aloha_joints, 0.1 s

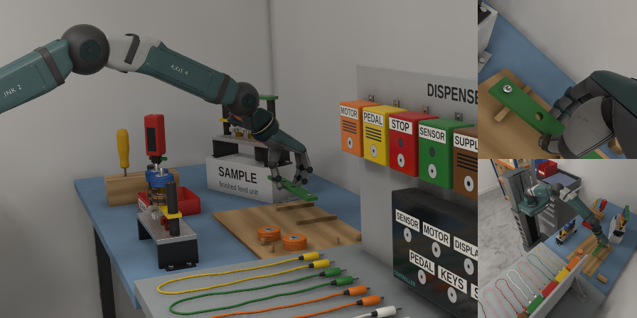R joints -2 59 59 26 6, 813 41 910, -1 6 -100, 100 -5 -1, 23, tips 15 28 124, 21 66 125, 4 67 125. Torso joints 625. Base. Camera 59 -1483 1320, 38 90 -20, 92 -40 -6
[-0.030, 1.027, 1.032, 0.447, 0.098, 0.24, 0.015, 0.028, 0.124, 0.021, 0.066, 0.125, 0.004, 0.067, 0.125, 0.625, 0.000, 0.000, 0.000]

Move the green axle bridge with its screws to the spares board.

[-0.029, 1.039, 1.018, 0.441, 0.098, 0.09, 0.016, 0.043, 0.120, 0.020, 0.056, 0.122, 0.004, 0.062, 0.123, 0.625, 0.000, 0.000, 0.000]
